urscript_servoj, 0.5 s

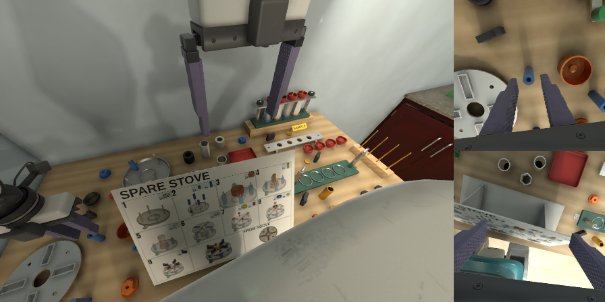R joints 135 39 -98 110 -50 98 -109, 342 -149 1198, 0 0 -100, 0 -100 0, 128. L joints 108 59 -124 115 90 -69 47, 401 286 903, 0 0 -100, -12 -99 0, 35. Torso joints 401. Base. Head -24 49. Camera 141 -32 1367, 60 -27 -75, -41 -91 0
servoj([2.3523, 0.6894, -1.7039, 1.9166, -0.8806, 1.7143, -1.9040]) # right
rq_move(0) # right
servoj([1.8777, 1.0340, -2.1625, 2.0131, 1.5754, -1.2125, 0.8139]) # left
rq_move(184) # left
set_torso([0.401])
set_base([0.000, 0.000, 0.0000])
set_head([-0.4184, 0.8493])

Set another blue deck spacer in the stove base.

servoj([1.7988, 1.0125, -2.1788, 1.9810, 1.5165, -1.1463, 0.8257]) # left
set_base([0.000, 0.000, -0.0001])
